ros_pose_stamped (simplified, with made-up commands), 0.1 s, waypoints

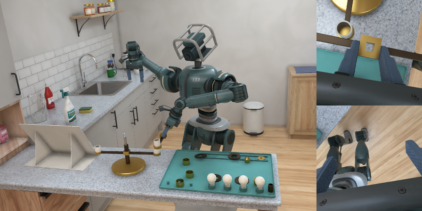R 330 -261 437, 0 0 -100, 0 -100 0, 110. L 453 92 198, 25 -46 -85, -86 -51 2, 32. Base. Camera 1594 1310 920, -64 -70 -32, -72 69 -9
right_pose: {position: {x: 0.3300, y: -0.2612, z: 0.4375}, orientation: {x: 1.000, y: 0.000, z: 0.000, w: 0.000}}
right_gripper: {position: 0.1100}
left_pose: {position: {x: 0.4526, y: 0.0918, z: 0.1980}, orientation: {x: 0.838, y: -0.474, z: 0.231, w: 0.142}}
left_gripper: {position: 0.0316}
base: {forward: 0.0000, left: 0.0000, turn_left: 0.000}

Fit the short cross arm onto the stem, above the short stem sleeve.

right_pose: {position: {x: 0.3299, y: -0.2611, z: 0.4372}, orientation: {x: 1.000, y: 0.000, z: 0.000, w: 0.000}}
left_pose: {position: {x: 0.4888, y: 0.0544, z: 0.2390}, orientation: {x: 0.829, y: -0.488, z: 0.237, w: 0.137}}
left_gripper: {position: 0.0208}
base: {forward: -0.0002, left: 0.0003, turn_left: 0.000}
